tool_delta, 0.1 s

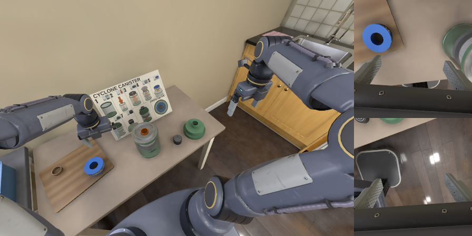R 258 394 386, 0 100 0, 92 0 40, 110. L -325 544 332, 1 100 0, 92 -1 40, 110. Base. Camera 748, 0 76 65, 100 0 0

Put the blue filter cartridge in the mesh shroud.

R500500500500500500500 L499455528500500500500 B500500500
